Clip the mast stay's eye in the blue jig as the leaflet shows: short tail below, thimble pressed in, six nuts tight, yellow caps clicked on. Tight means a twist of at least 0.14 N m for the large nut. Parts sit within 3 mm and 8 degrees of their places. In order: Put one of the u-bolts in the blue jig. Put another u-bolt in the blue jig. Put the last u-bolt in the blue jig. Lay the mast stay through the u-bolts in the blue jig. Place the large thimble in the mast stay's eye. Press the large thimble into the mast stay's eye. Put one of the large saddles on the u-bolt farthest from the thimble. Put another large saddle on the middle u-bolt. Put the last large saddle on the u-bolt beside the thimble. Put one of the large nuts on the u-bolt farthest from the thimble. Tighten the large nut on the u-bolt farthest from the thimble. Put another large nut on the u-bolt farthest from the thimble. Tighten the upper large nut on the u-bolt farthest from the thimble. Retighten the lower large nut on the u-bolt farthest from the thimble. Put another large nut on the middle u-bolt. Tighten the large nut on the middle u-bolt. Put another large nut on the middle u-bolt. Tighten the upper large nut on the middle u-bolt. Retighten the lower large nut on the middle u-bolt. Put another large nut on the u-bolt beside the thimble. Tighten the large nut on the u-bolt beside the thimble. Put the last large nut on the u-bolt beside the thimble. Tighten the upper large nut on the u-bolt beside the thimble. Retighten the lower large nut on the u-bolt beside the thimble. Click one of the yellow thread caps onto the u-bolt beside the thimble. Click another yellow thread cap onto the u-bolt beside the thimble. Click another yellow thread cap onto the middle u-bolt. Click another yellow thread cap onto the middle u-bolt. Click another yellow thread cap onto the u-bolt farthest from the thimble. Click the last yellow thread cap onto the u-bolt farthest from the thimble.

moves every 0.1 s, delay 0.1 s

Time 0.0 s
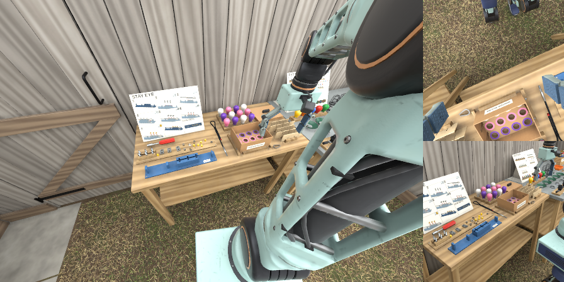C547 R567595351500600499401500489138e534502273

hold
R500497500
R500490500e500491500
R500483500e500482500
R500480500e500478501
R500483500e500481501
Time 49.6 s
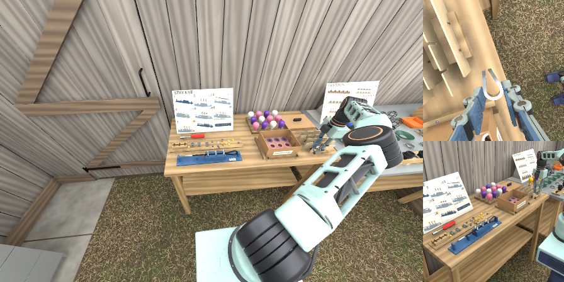C547 R652653385500600500502500400029e604570312

R481484511504513503500
R476491514505516504500
R475494515505517504500
R475495516506517505500
R475496516506517505500
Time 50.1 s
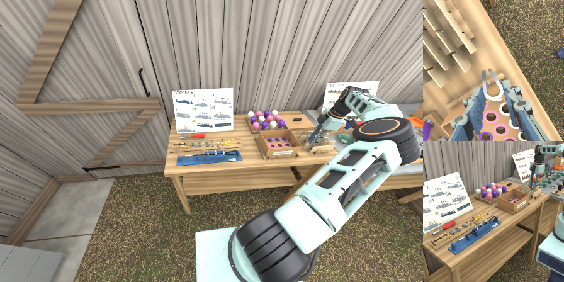C547 R641645392496600509474507404029e603560309

R475495516506518504500
R474495516506518504500
R475495515505517505500
R476494515505517505500
R475495516506517504500e496487494
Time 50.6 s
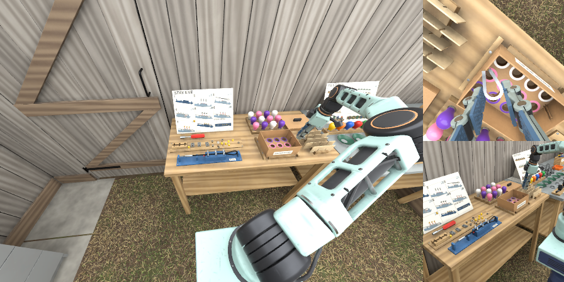C547 R627642401493598521443513419029e600552306

R474494516506518504500
R474494516506518505500
R475495515506517505500
R475496514505517504500
R475496510505517505500
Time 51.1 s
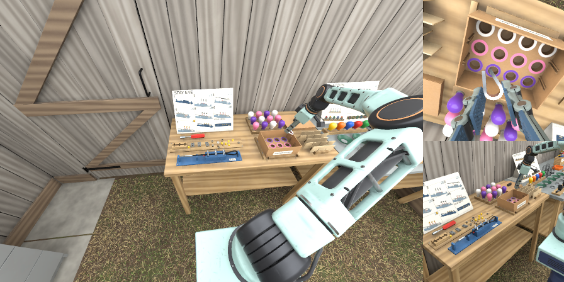C547 R613639409495594533418515444029e595544305

R476497506506516506500
R478499501506516507500
R479500497506516508500
R479501494506515509500
R482502491505513509500
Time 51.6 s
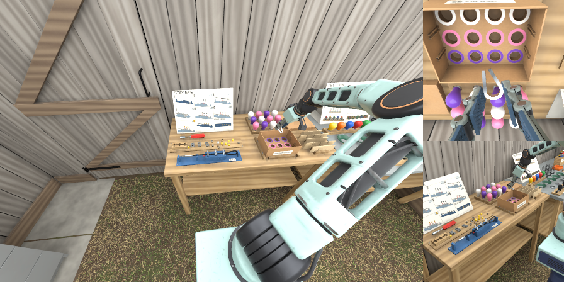C547 R600639411496589545404509474029e590534301

R490502494503508506500
R497501498
hold
hold
R491501495502506504500
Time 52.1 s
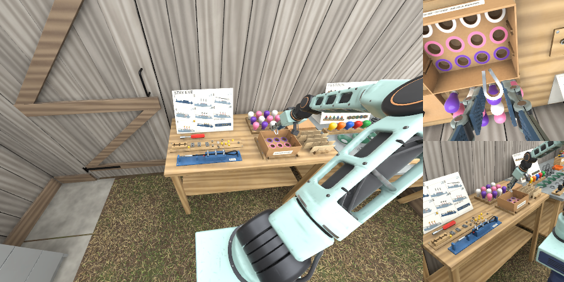C547 R596639408494587549401503484029e589533299

R483502491505513508500
R480502489507515509500
R480502489506515510500
R481503489505514510500
R481503488505514510500
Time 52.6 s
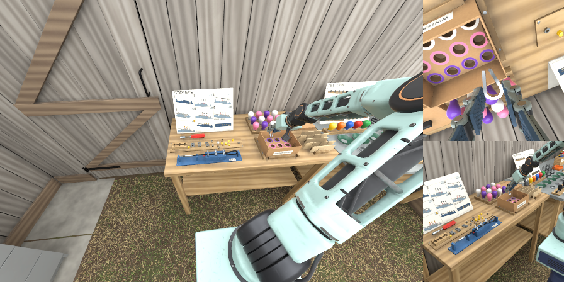C547 R587640404495581558401488508029e585526295

R480503488506515510500
R480504489506515510500
R480505490506514510500
R480506489506512511500
R480507488507511512500
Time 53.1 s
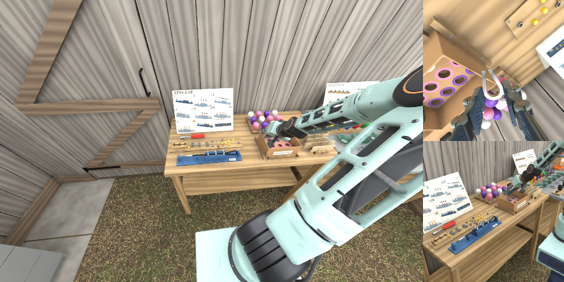C547 R578642398498574567409470530029e581523294

R481509488507510513500
R481511489508508514500
R480513489508507515500
R480514488509506516500e539538491
R479515488509505516500e541546490
